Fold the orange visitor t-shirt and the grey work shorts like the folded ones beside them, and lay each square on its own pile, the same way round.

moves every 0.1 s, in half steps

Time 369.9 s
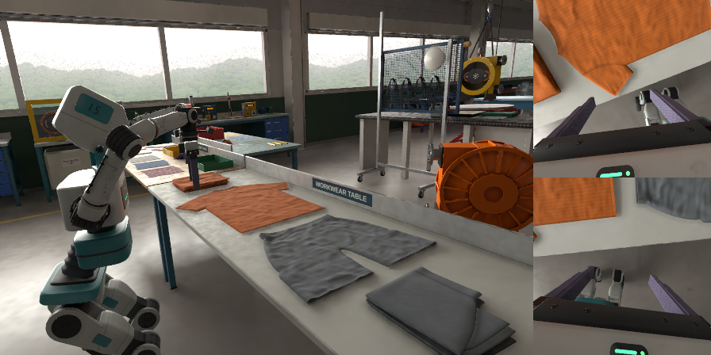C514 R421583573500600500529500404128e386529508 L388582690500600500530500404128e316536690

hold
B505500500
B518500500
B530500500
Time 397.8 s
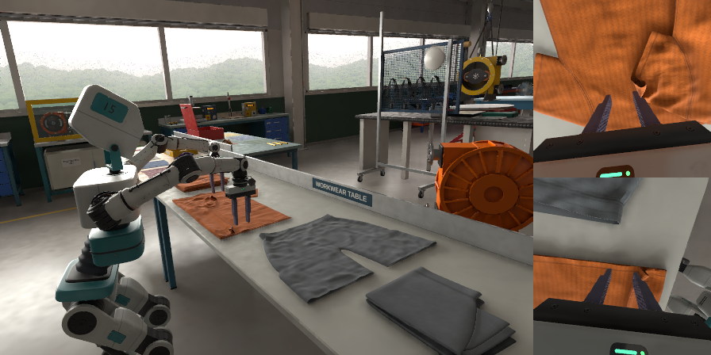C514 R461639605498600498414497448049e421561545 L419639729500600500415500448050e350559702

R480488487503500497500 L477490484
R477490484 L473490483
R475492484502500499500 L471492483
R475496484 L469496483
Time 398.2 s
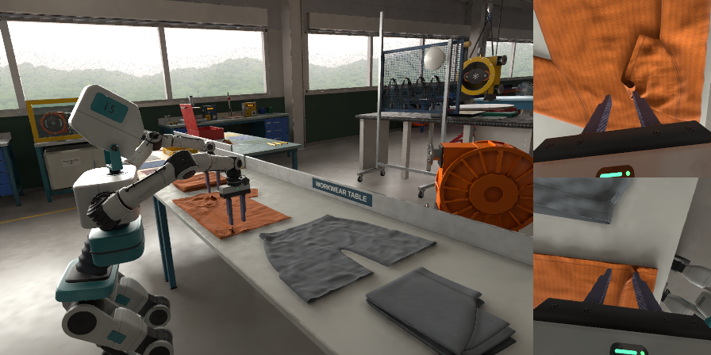C514 R456637601500600500414500448049e420555538 L413637725501600500414501448050e343555704

R474500481500500498500 L468500480
R474502481 L466502480
R475504482 L465506484
R477508482 L469508484
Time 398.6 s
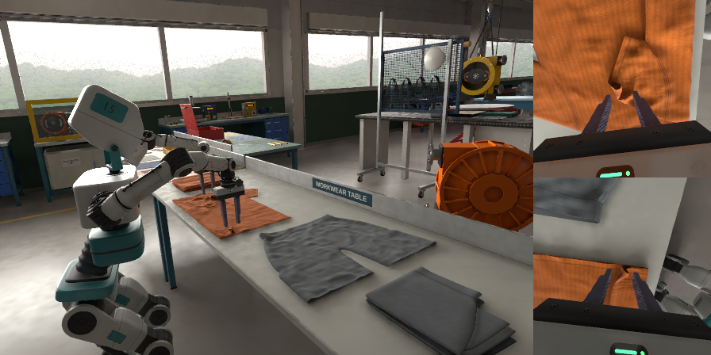C514 R450638597501600500414501448049e419552532 L406638721501600500415501448050e334554706

R481514485 L475512486
R484518490 L480518489
R490528491 L485528492
R493534494e503506503 L489536493
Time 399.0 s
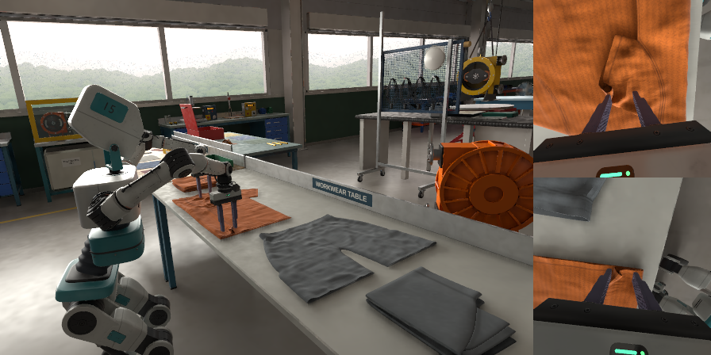C514 R447643595501600500414501448049e420552529 L401643719500600500414500448050e330555707

R497530497 L497532497
R503518503 L507520504
R515512508 L520512511
R523508514 L531508516
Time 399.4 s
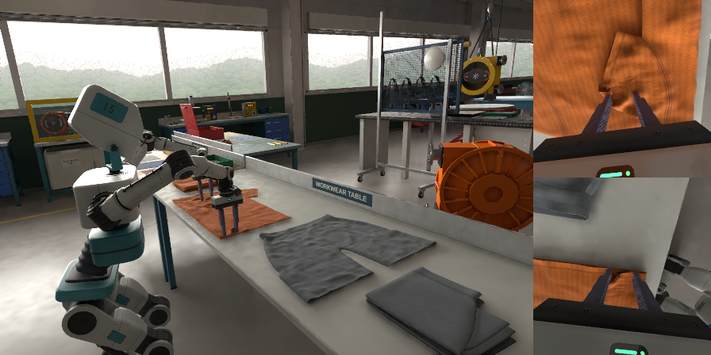C514 R449647596500600500414500448049e421554530 L404647720500600500415500448050e332556708

R527504517 L536506521
R527502517 L536504521
R527502517 L534502520
R527502515 L535500518
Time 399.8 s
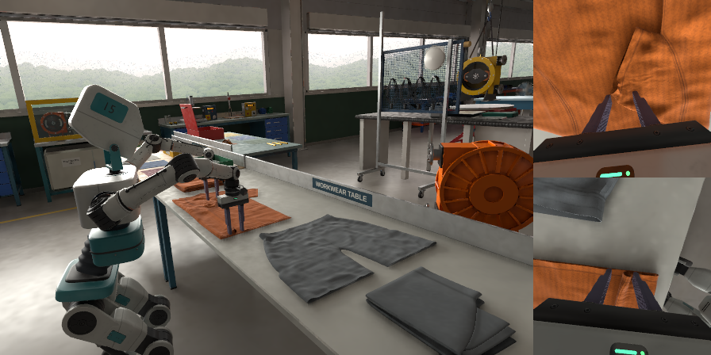C514 R455647599500600500414500448049e422557535 L412648725500600500414500448050e341559706

R529500515 L535500518
R529500517 L535500518
R529502515 L534500520
R527502515 L533500518
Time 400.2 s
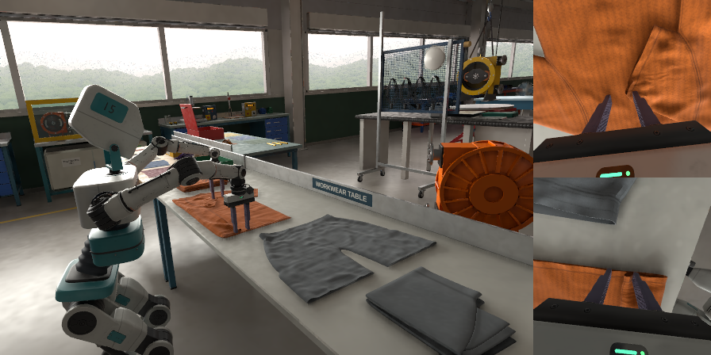C514 R461648603500600500414500448049e423562540 L419648729500600500414500448050e350562704

R526500512 L531500517
R522500511 L527500517
R516496510 L523496514
R512490511 L520490513
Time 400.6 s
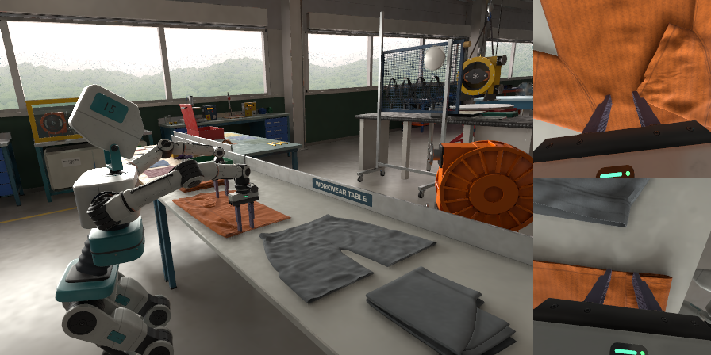C514 R466647605500600500414500448049e423565544 L425647732500600500414500448050e357566702

R510480511 L516480510
R508470510 L514472509
R506466510 L512468509
R504470507 L509470506
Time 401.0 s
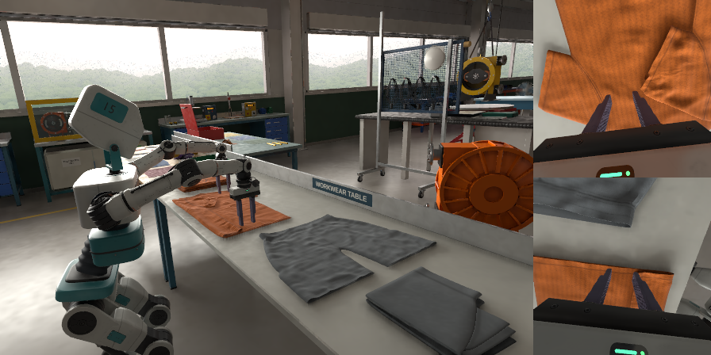C514 R467641607500600500414500448049e422565547 L428641734500600500414500448050e361567699

R501480506 L505478503
R499488504 L503488503
L500494500
R500498500 L500498500
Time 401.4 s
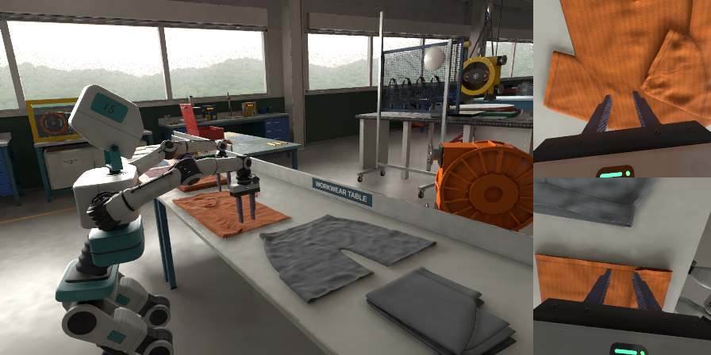C514 R467638608500600500414500448049e422564549 L428638735500600500414500448050e363567698

hold
hold
hold
B508500500
B521500500
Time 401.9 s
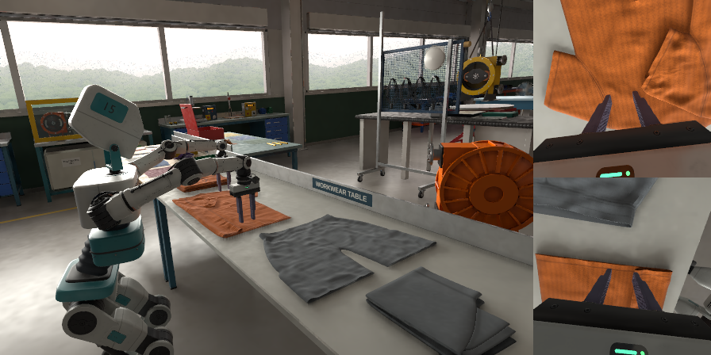C514 R468638608501600500414501448049e423564549 L429638735501600500414500448050e364567698

B536500500
B548500500
B556500501
B559500501
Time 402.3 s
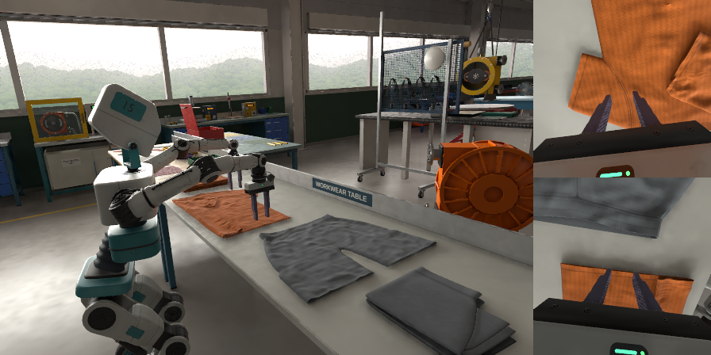C514 R487638614501600500414501448049e441564555 L448638741500600500415500448050e382567704

B557500500
R500500500 B551500500
B542500500
B530500501
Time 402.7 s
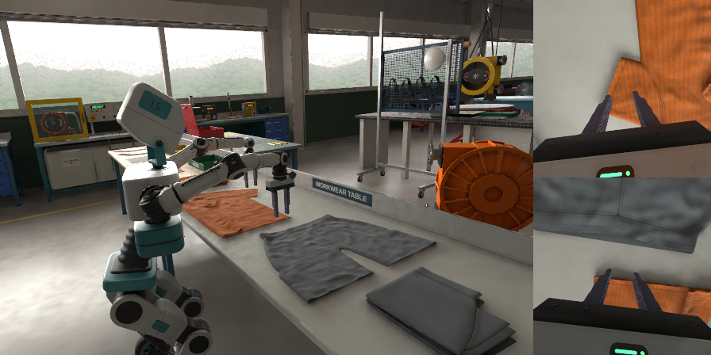C514 R509639621500600500415500448049e463564561 L470639748500600500415500448050e404567711

B515500500
hold
hold
hold
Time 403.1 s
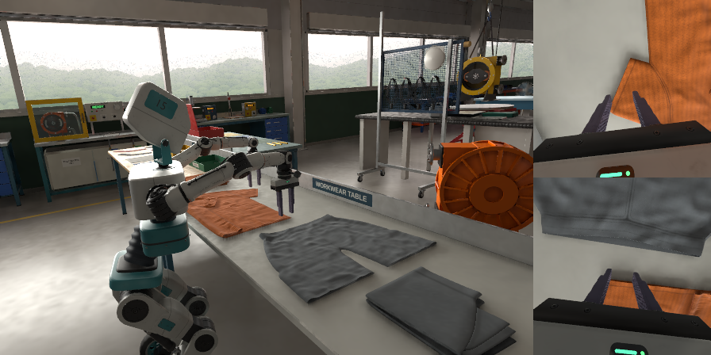C514 R512638622500600500415500448049e466564563 L473638749500600500415500448050e408567712

hold
hold
hold
R498504510 L496504507
R495508519 L492508517
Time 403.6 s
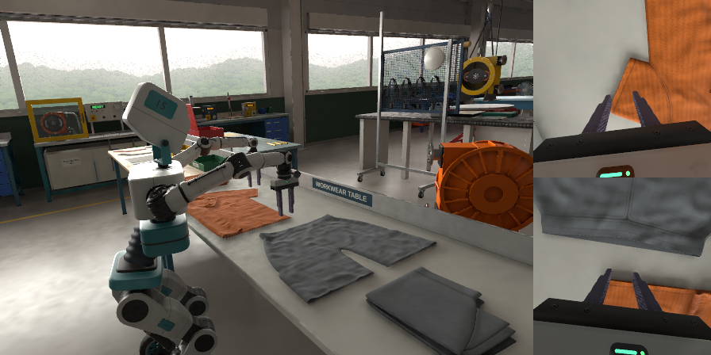C514 R512639623500600500415500448049e466564563 L473639749500600500415500448050e407567712

R493514529 L486514525
R494516536 L483516531e499508504
R493516539 L480518532e507502497
R493516539 L483516531e515500489
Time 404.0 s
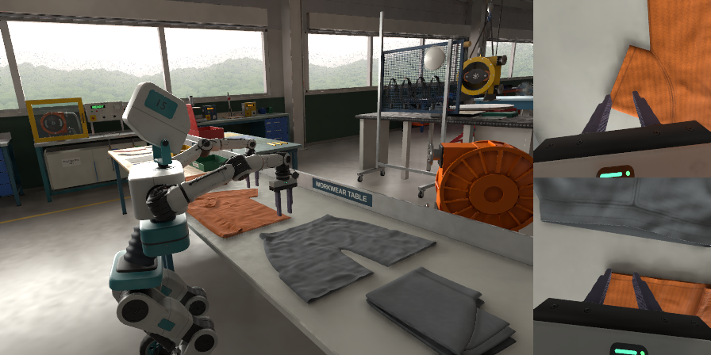C514 R510642630500600500415500448049e465569571 L469642756500600500415500448050e408569713

R495514532 L486512525e512500491
R496510524 L490508518e505502495
R499504512500500500500 L493504511
R499502504
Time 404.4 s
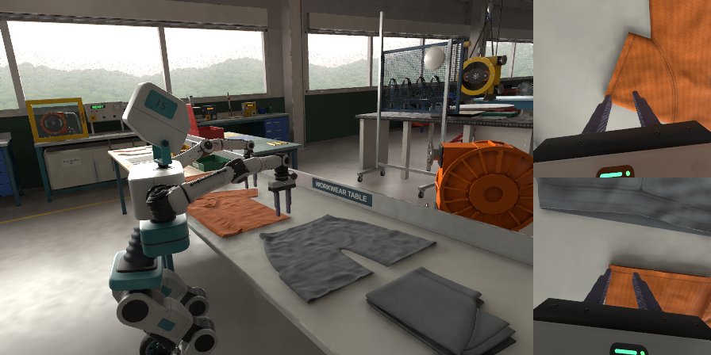C514 R510644635500600500415500448049e463573577 L467644760500600500415500448050e409570711

hold
hold
R500504498 L498506500
R500510498 L498510500
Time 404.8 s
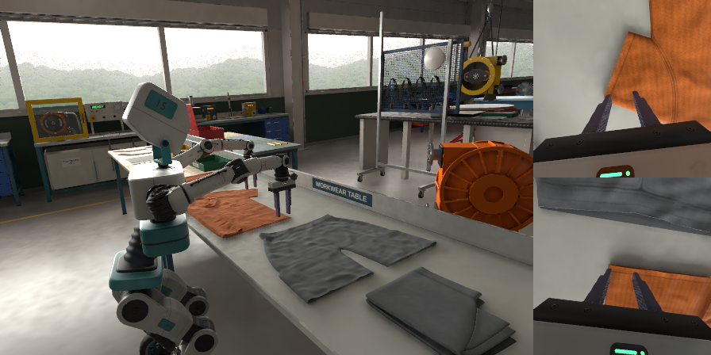C514 R510645635500600500414500448049e463573576 L466645760500600500415500448050e409570712

R499514498 L498514500
R498516500 L498516500502500500500
R498514500 L498514500
R498512500 L498510500
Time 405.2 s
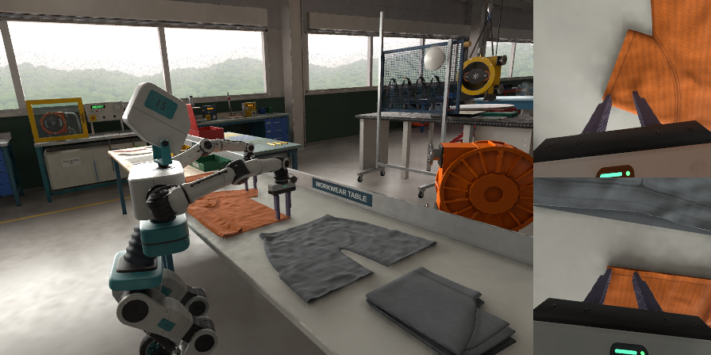C514 R509648635500600500415500448049e464573576 L466648760500600501415501448050e408569712

hold
R500502500 L500502500
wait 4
R500502500 L498504500
R500504500 L498508500
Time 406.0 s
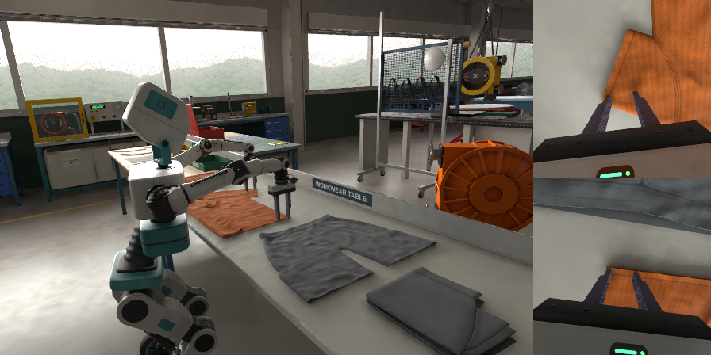C514 R509648635500600500415500448049e464574575 L466649759500600501415500448050e408569712

R500504500 L498508500
L498508500
R500504500 L498510500
hold
R500504500
R500506500 L498512500
hold
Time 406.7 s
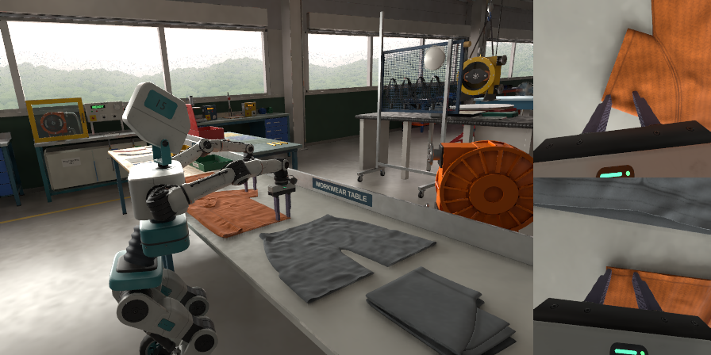C514 R509649635500600500414500448049e464574575 L466649759501600501415501448049e408569712

L498510500
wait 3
R500506500500500500495 L498510500500500502495
hold
R496506499500498500490 L496512499500500502490
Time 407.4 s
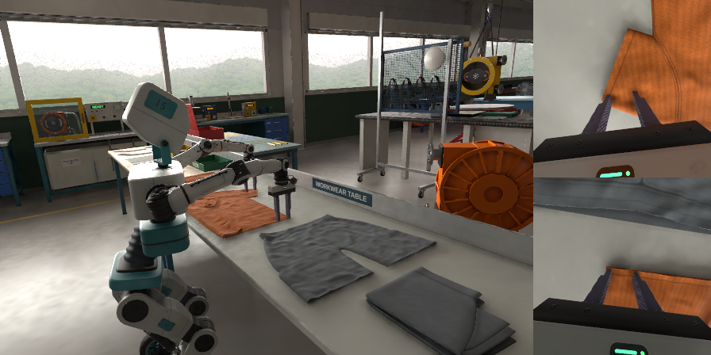C514 R509649635500600500414500448049e464574575 L466649759500600501415500448041e408570712

L495512497
R497506497500500500490 L494510499500500500494
R497506497500500500495 L494510499
R495506497500500502490 L494512499500500502495
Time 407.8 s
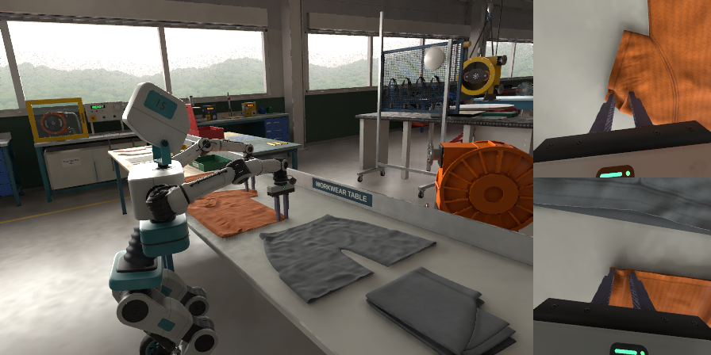C514 R508649634500600500415500448029e465573573 L465649759500600501415500448029e407568713

R494508499 L493512496
R496508499500500500495 L495510497500500500495
R494506499 L493510496
R495508497500500500495 L494512499498500501495
